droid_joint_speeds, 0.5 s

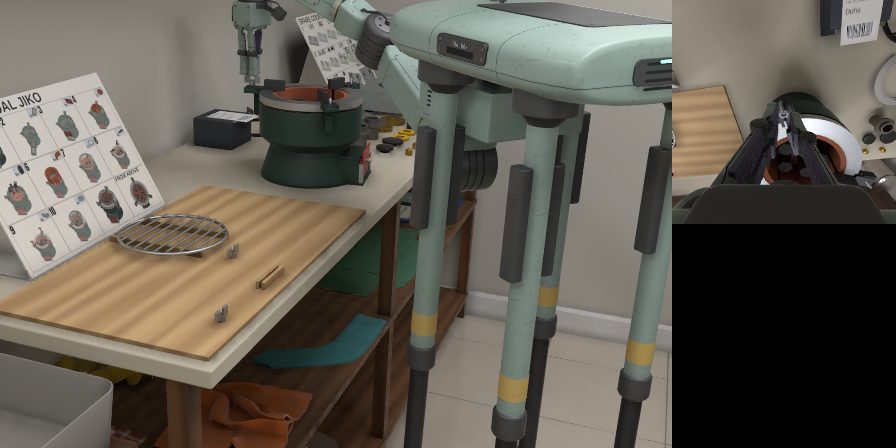R joints 8 119 -85 42 107 -114 5, 819 164 243, 0 1 -100, 54 -84 -1, 15. Torso joints 601. Base. Camera -1031 949 606, 82 -45 -35, -47 -88 3

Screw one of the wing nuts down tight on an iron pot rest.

[0.07, -0.02, -0.01, 0.12, 0.04, 0.05, -0.23, 0.88, 0.001, 0.000, 0.000, 0.000]
